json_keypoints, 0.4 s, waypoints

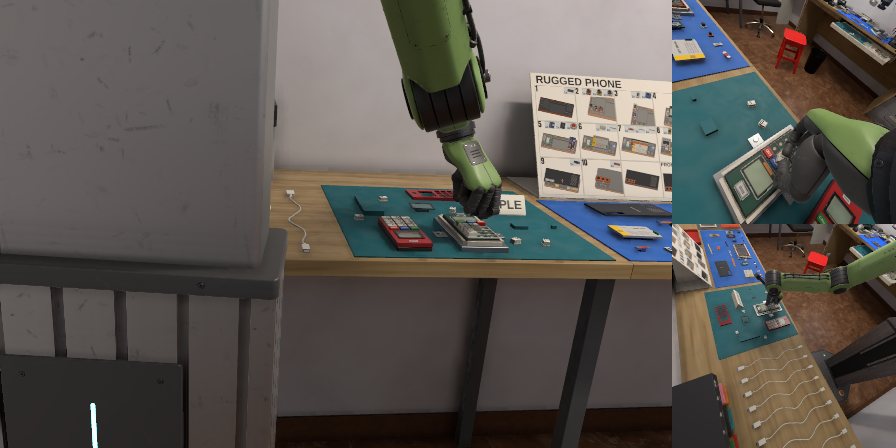R 479 -428 43, 31 1 -95, -78 -56 -26, 1, tips 18 34 106, 19 56 108, 7 45 64, -10 42 58. Base. Camera -575 -152 355, 95 -4 -31, -2 -100 7
{"arm": {"points": [442.1, -429.6, 157.1, 487.2, -421.9, 45.6, 470.7, -433.8, 40.1], "thumb": [17.8, 34.1, 106.4], "index": [18.9, 55.8, 108.0], "middle": [6.7, 44.7, 64.5], "ring": [-10.3, 42.2, 57.6]}, "base": [0.0, 0.0, 0.000]}

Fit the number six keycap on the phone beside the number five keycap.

{"arm": {"points": [432.5, -426.0, 156.9, 476.8, -438.1, 45.6, 458.5, -444.5, 40.8], "thumb": [18.2, 37.5, 104.9], "index": [19.6, 52.0, 105.9], "middle": [6.8, 44.8, 64.5], "ring": [-10.2, 41.4, 58.4]}}
